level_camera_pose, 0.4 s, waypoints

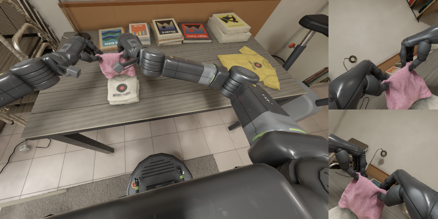R -173 314 447, -49 74 46, -36 -65 66, 4, tips 16 34 125, 23 53 126, 3 54 126, -13 48 122, -27 49 109. L -270 313 429, 29 74 61, -10 66 -75, 2, tips 16 -36 125, 21 -54 127, 4 -51 126, -13 -47 121, -28 -49 110. Base. Head -12 52. Camera 1248, 3 88 47, 100 -4 0
R457578362451574546464435566004t500500500i500500500m500500500r500500500l500500500 L432578357529574561490566425002t500500500i500500500m500500500r500500500l500500500 B500500500 E500500

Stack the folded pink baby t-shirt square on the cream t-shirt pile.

R459584350453576544463437568000t501521493i497485494m501493497r500499500 L435584346529576558490563423000t501480493i498515494m501507497l500499499
